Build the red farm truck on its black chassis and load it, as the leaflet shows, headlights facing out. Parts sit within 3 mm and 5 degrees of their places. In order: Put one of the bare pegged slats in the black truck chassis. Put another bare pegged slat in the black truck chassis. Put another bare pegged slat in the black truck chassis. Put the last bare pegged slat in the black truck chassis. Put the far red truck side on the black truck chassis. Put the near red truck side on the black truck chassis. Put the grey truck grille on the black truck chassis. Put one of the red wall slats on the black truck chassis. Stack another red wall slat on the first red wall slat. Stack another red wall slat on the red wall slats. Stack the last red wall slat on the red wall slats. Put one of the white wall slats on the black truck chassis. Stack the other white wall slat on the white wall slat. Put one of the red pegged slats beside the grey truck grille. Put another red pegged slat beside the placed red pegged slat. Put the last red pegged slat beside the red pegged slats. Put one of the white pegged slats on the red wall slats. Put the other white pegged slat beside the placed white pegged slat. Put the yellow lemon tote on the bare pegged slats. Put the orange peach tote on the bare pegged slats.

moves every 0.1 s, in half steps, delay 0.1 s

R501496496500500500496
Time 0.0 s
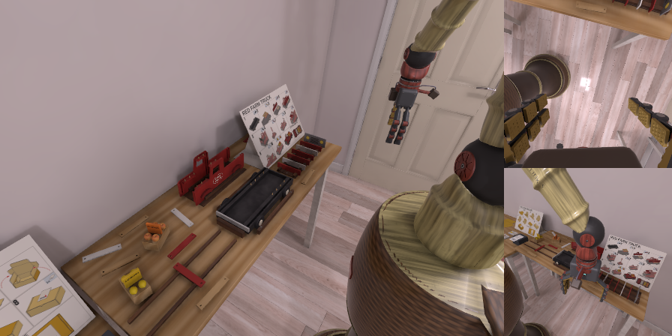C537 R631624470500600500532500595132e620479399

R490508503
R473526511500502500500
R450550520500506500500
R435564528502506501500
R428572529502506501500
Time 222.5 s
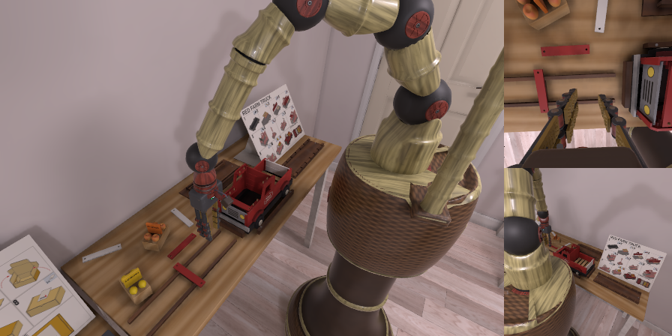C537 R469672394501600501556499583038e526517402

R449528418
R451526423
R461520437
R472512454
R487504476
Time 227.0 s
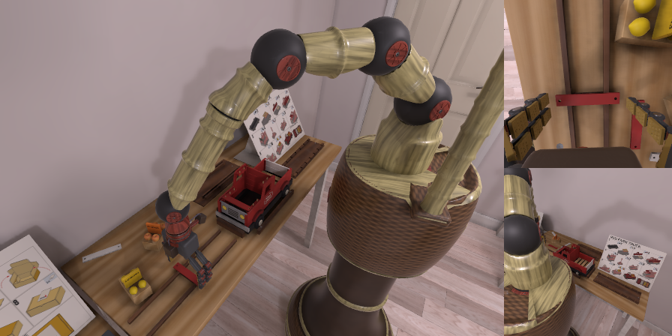C537 R456691373501600501418500557128e517538391

R504518501
R504510501
hold
hold
hold
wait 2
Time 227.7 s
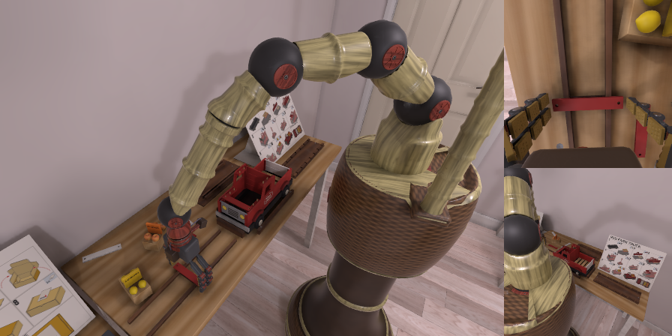C537 R456694373500600500418500557128e517540391

hold
hold
R503496503500500500482
hold
hold
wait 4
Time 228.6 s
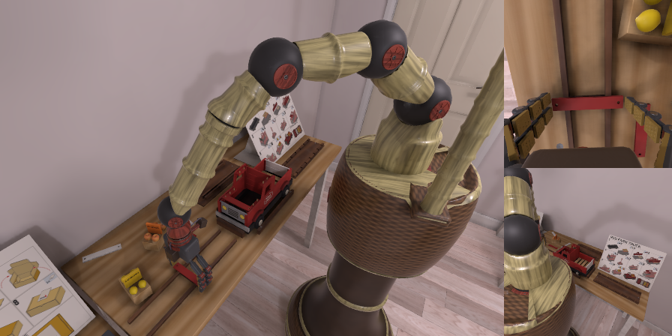C537 R456694373501600500418500557119e517540391

hold
hold
hold
R505486504
R508468507
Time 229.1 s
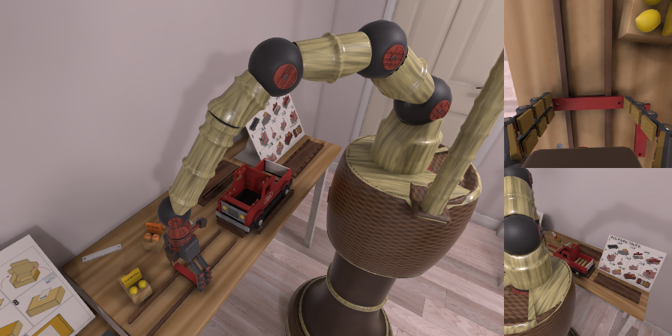C537 R456694373501600500418500557118e517540391

R519462524
R537472552
R556490575
R561496586
R561496586500500500500
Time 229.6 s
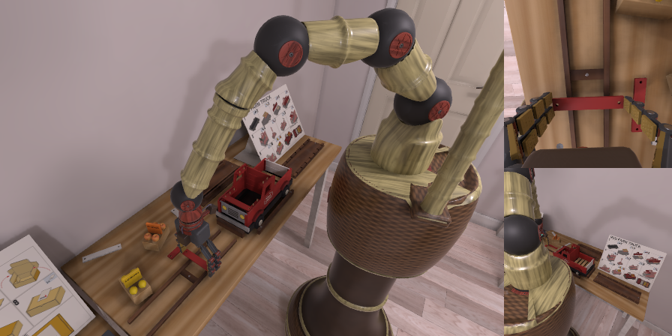C537 R465689386500600500418500557118e520530399

R559496583
R551500570
R539504552
R525510530
R512518515
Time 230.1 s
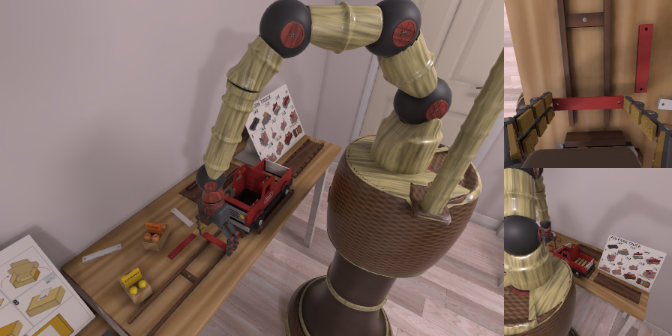C537 R476690402500600500417500556118e522527408

R505518504
R502510501
hold
hold
hold
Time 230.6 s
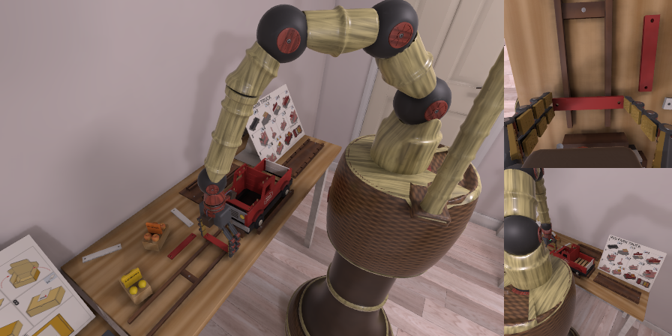C537 R476693402500600500417500556118e521529408

R504496501500500500510
hold
hold
hold
hold
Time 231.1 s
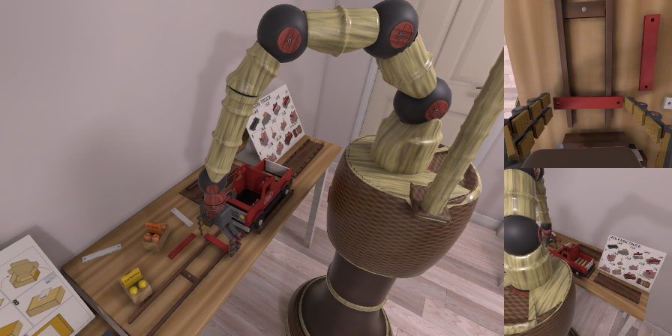C537 R477693402500600500417500556128e521529408

hold
R502492501
R502476501
R502456501
R502446501
R504450501
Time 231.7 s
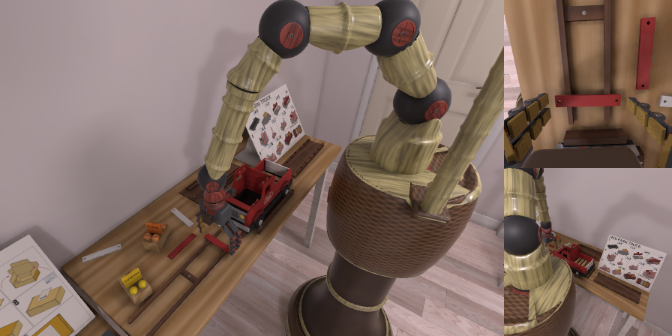C537 R476688402500600500417500556128e524523408

R504470501
hold
hold
hold
hold
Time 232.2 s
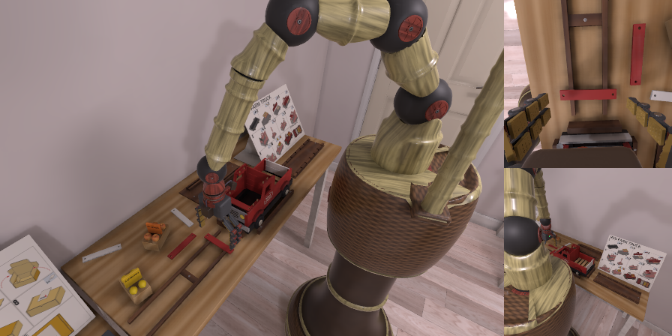C537 R477683402500600500417500556128e525521408

R504494501500510500460
R504494501500520500460
R501494503499530502460
R501494503499536502500
R502492501500540500500
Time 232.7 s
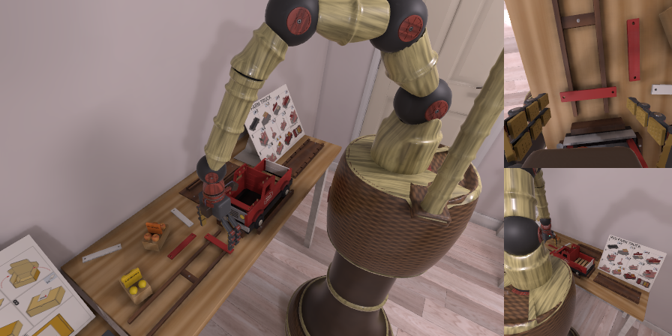C537 R476683402500600500427500569128e525520408

R502492501500540500460
R502492501500540500460
R504492501500540500460
R504492501500540500460
R504492501500538500460
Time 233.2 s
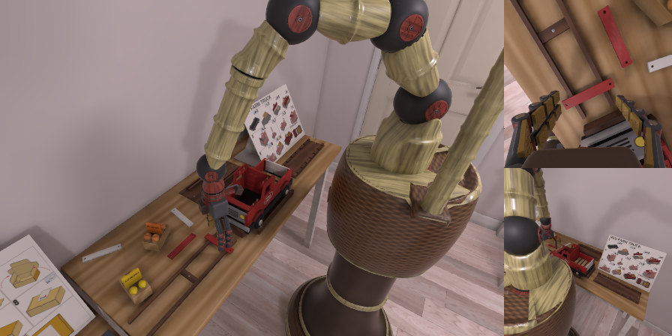C537 R476682402500600500456500590089e526519408

R504494501500538500460
R502494501500540500463
R502494501500540500500
R502492501500540500500
R504492501500538500500
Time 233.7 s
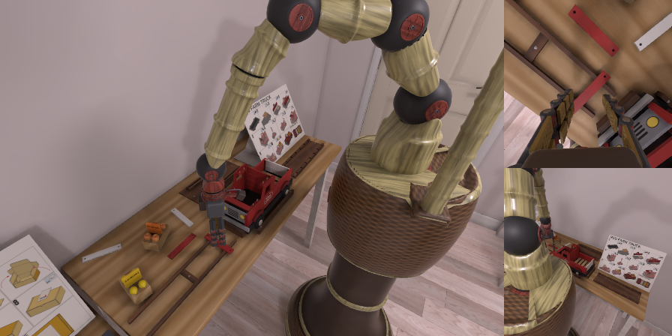C537 R476681402500600500490500599044e526519408

R504492501499538502500
R504494501499540502500
R501494503500540500500
R501492503498540499500
R502492501498540499500
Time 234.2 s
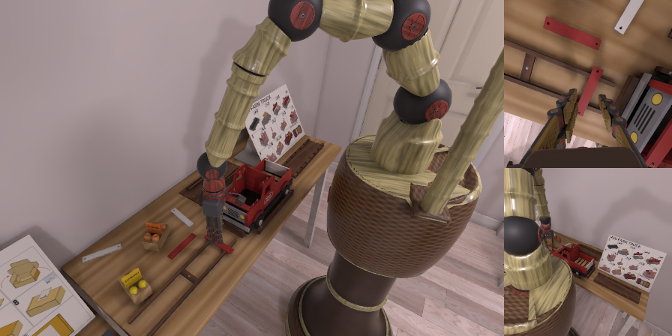C537 R477680402500600500524500597038e526518409

R502492501500540500500
R502492501500536500500
R502494501500530500500
R504494501500524500500
hold
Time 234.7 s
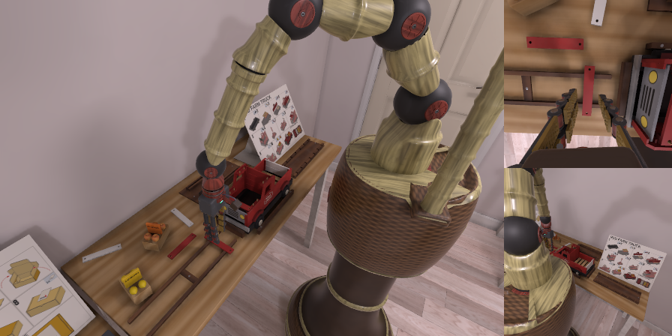C537 R477679402501600500553500585038e527518409

hold
hold
R502516501499502502500
R502534501499504502500
R506542502500504500500
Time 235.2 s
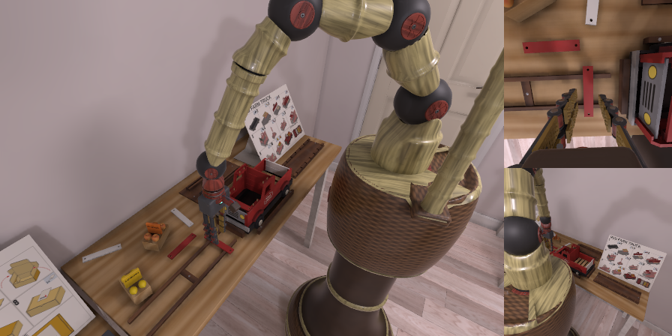C537 R477683402500600500557500582038e525520408

R503534503
R504528501
R504522501
R504512501
R504502501
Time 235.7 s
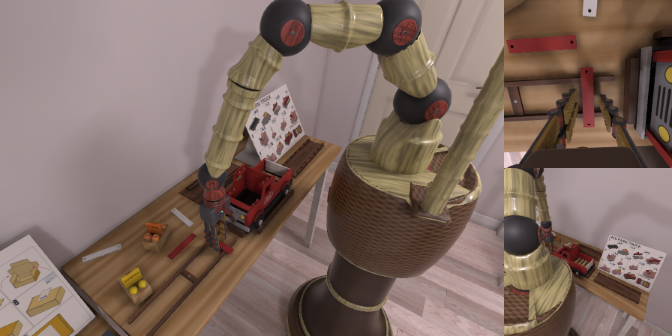C537 R477690402500600500558500582038e523526408

hold
hold
R502496501500500500478
hold
hold
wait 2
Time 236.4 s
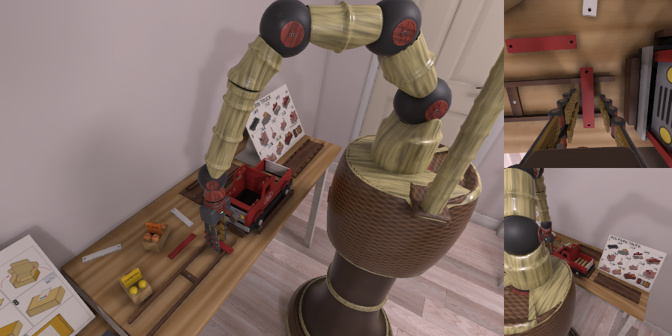C537 R477690402500600500558500582030e522526408

hold
hold
hold
R503486503500500500493
R504464506500500500504
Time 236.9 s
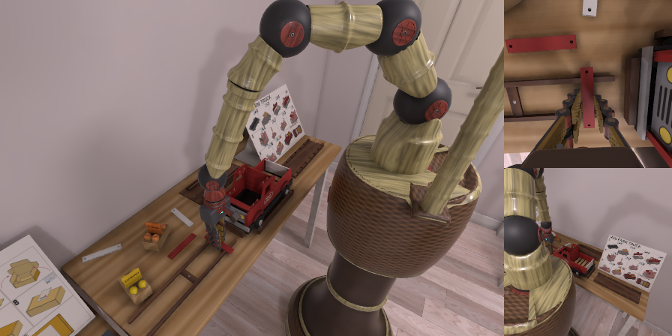C537 R477690402500600500558500582021e523526408

R513442517
R525428537
R534422553
R535418562
R538422565
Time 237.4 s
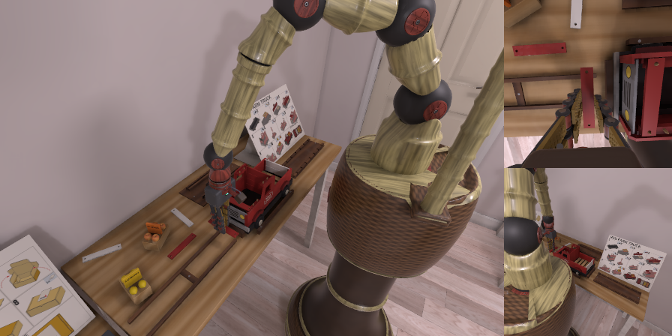C537 R482673412499600499558501582021e532510415

R541426568501498498500
R546442574
R549462582
R547486576
R534500559503498499500
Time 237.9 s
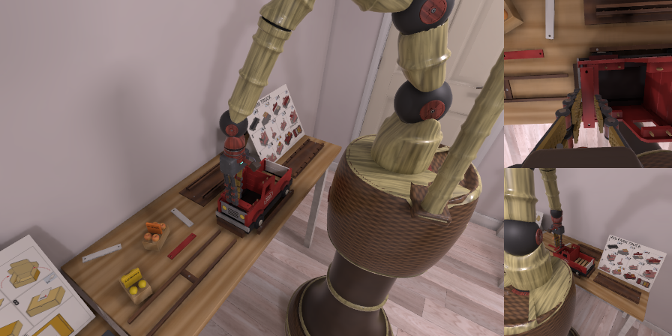C537 R493661430500600499557501582021e542499426

R519506535
R510504514
R505500504500500500500
R504496501
hold
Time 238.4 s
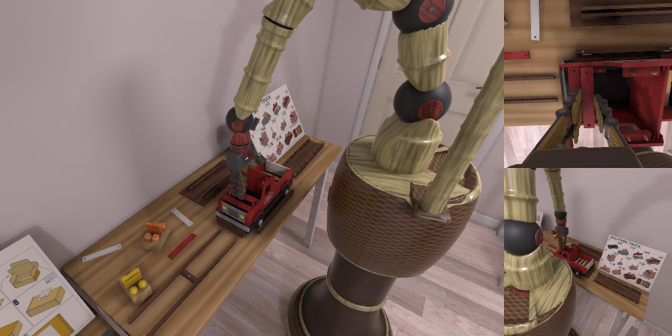C537 R495662434500600500556500583021e542499429

R503498503
R502508501
R502518501
R502520501
R504514501
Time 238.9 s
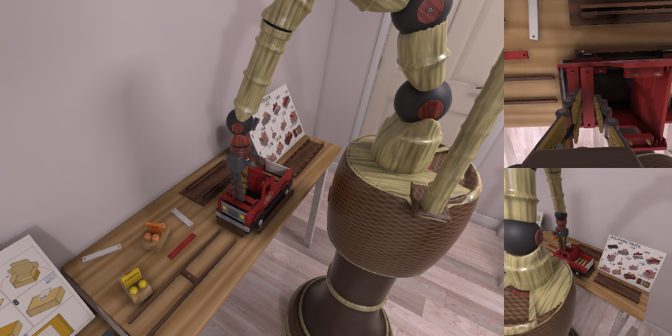C537 R495665434500600500556500583021e540502429

R504506501
hold
hold
R502496501500500500510
hold
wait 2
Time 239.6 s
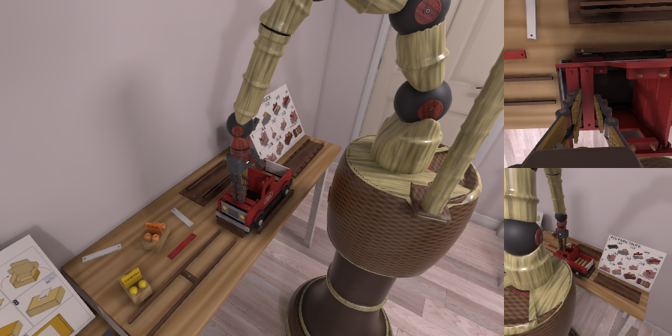C537 R495667434500600500556500583021e540502429

hold
hold
hold
hold
R498480499499502502507
R493466495499506502500
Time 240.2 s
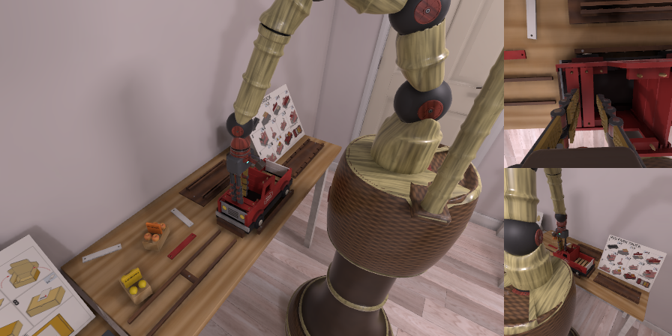C537 R495667434500600500556500583032e540502429

R483468488500516500500
R477486481501528498500
R464496476500536500500
R458498474500538500500
R458498474500538500500
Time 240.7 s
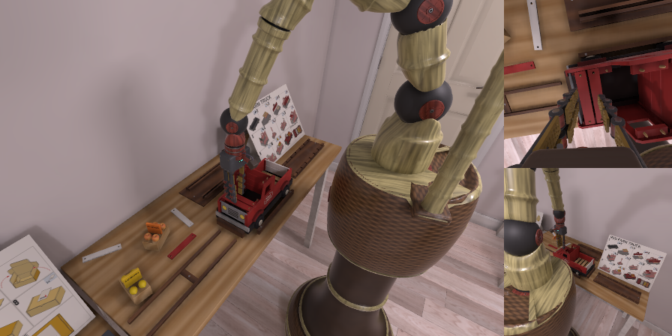C537 R489662430500600500572500569039e539501425

R461498473499538502500
R461502473499538502500
R461506473499538502500
R459512472500538500500
R459518472499540502500
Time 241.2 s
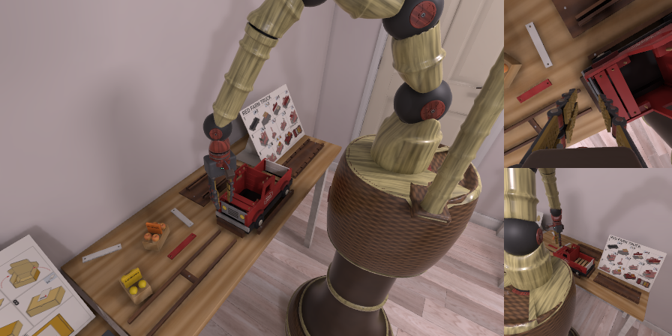C537 R478664423500600500591500542038e533506421

R461520473499540502500
R463522474499538502500
R460520475499538502500
R458522474499538502500
R459522472499538502500
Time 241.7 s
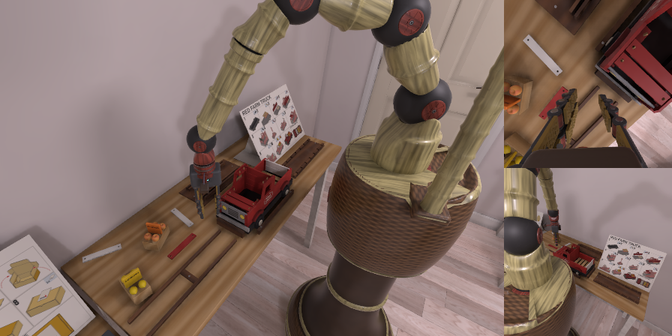C537 R467670416500600501600500508038e526515417

R461522473499538502500
R461520473499538502500
R461522473497538501500
R461522473499538502500
R460520475499538502500
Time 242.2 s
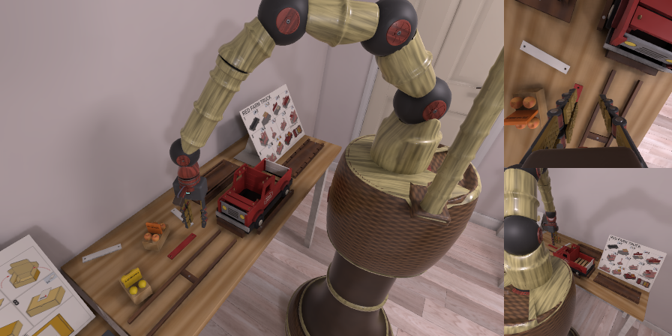C537 R456677409500600500597500474038e520525413

R463520474499536502500
R465520474499536502500
R469516480499530502500
R476510485499522502500
R490504492499512502500
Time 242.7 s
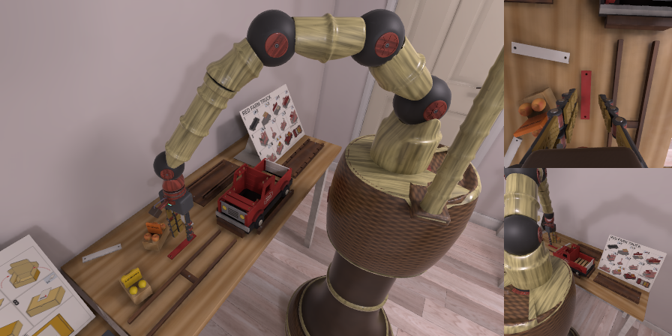C537 R446682402500600500585500447038e515533409

R497498497
hold
hold
R503514503
R503532503
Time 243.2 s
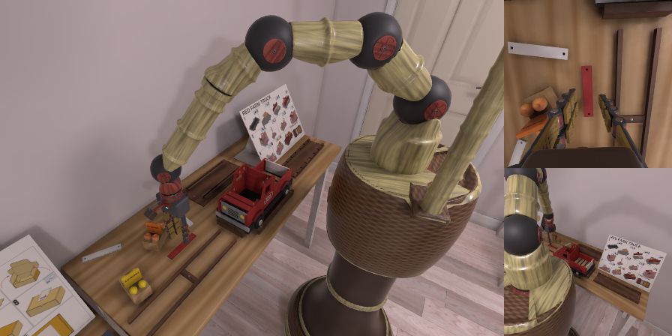C537 R445683402500600500583500444038e515535409

R504538501
R500528500500500500500
R504522501
R504520501
R504510501
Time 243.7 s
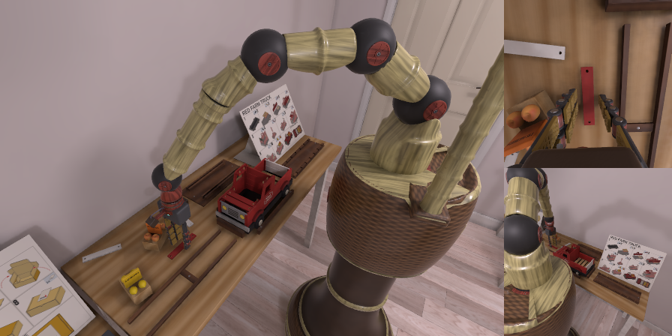C537 R445692402500600500583500444038e513542409

hold
hold
R504498501
hold
R504496501500500500477
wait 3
